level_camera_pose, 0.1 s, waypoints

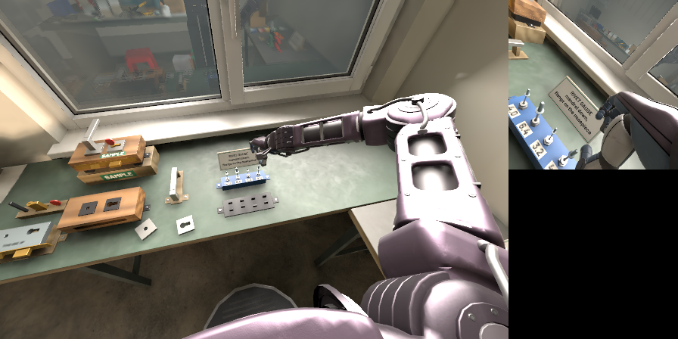R 7 510 453, -15 99 0, -47 -7 88, 27, tips 13 12 90, 13 66 91, 5 36 63, -8 34 56, -17 33 50. Base. Head -14 52. Camera 1371, 0 79 62, 100 0 0
R502627363485599500453493588027t500500500i500500500m500500500r500500500l500500500 B500500500 E500500

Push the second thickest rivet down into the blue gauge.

R501628363499600500451500587027m501500500 E501500
